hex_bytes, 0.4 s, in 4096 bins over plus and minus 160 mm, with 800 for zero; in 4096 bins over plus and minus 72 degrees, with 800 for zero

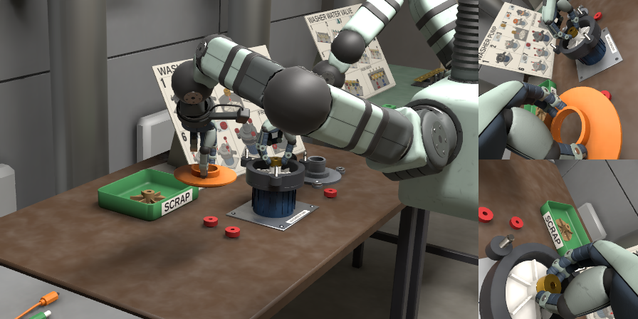R 95 522 1585, 1 100 -1, -100 1 8, 19, tips 14 24 104, 20 55 105, 6 56 106, -9 34 50. L -44 466 1359, 1 100 0, -7 0 -100, 45, tips 12 -9 105, 20 -67 106, 5 -68 105, -9 -36 47. Base. Camera 643, 1 32 95, 100 -3 0

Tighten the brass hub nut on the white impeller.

80780F7F27EA7FBD11F177F87E78108078128047FF82180C80080C7EE8008008008008008009F9800800800800800800800800800800800800800800800
